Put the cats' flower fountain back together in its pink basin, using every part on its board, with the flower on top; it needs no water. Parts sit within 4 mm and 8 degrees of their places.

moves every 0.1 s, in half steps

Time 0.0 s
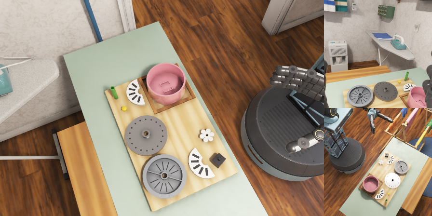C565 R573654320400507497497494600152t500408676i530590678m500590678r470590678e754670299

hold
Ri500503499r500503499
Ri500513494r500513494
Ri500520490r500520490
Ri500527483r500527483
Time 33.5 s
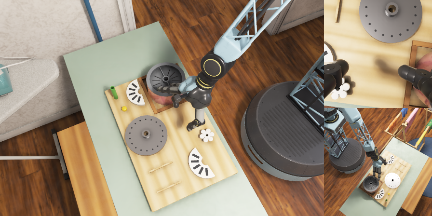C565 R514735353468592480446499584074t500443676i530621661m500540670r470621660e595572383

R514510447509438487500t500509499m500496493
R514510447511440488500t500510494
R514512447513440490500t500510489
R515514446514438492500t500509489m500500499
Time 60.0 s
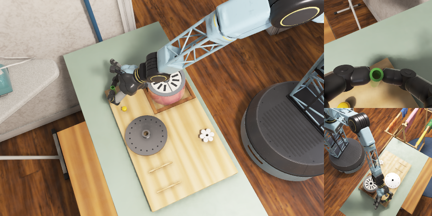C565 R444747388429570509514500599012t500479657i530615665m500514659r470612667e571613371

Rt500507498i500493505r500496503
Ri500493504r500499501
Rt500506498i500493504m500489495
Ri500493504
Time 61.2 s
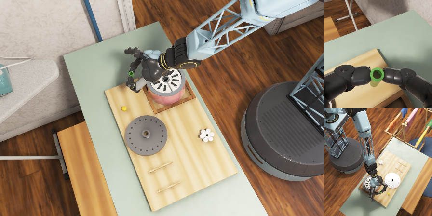C565 R467726392424564512514498599011t500480657i530595676m500514660r470600674e585590367

R612462520504500510500
R615468522504502510500r500497501
R610482521504502510500r500497501
R597498519503500508500e526480489
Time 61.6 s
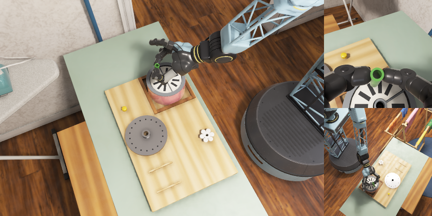C565 R491720397419558513514497599011t500480657i530595677m500514660r470596676e595578364

R571516515e509498487
R540526508501500502500e492514491
R517526504e486518492
R506518501e491514496
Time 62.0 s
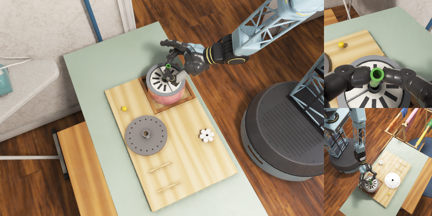C565 R499725398418556513514497599011t500480657i530595677m500514660r470595676e595579362

Re496506498
hold
hold
hold
R499504503503500501500
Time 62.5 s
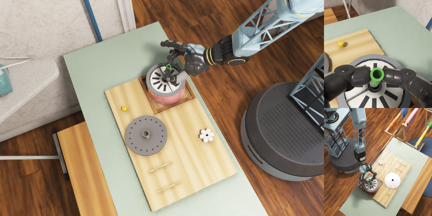C565 R499725398418556513514497599011t500480657i530595677m500514660r470595676e595580362

R500510504
R499510503
R500508500
R502506499
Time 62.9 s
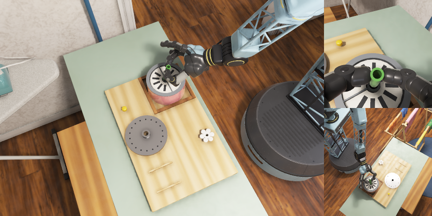C565 R499727399418556514514496599011t500480657i530595677m500514660r470595676e593582361

R502504499
R504502500
hold
R498502501500500493500
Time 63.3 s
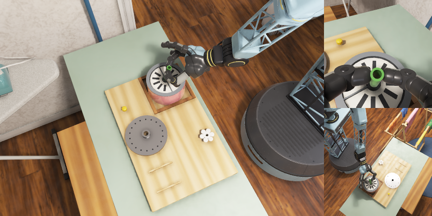C565 R500728399418556514514495599011t500480657i530595677m500514660r470595676e593582361

R491502501498500485500
R488500503497500480500
R488500503498500482500
R491500501498500485500
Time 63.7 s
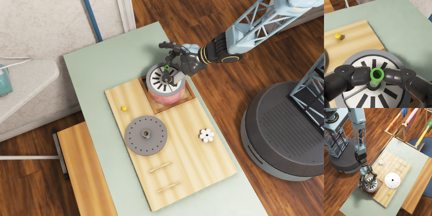C565 R498728399426566513514495599011t500480657i530595677m500514660r470595676e594579365

R491500501498500489500t500505498m500488493r500499500
hold
hold
R500500500
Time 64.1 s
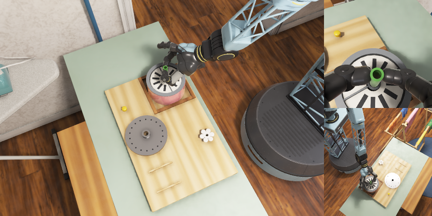C565 R497729399429569513513495599011t500480657i530595677m500514659r470594676e594577367

hold
R500502500
R500514500
R500526500
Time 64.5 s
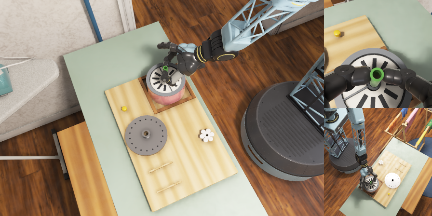C565 R497730399429569513513495599011t500480657i530595677m500514659r470594676e593578367

R500532500
R500528500
R500520500
R503522501
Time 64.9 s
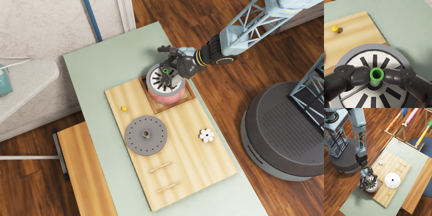C565 R497735399429569513513495599011t500479657i530595677m500514659r470594676e590583367

hold
hold
hold
hold
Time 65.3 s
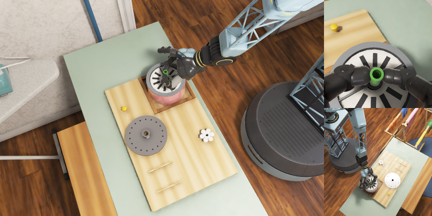C565 R497736399429569513513495599011t500479657i530595677m500514659r470594676e590583367

R500500500t500504499m500492496
Rt500501500m500497499
Rt500499500m500500499
Rm500500499
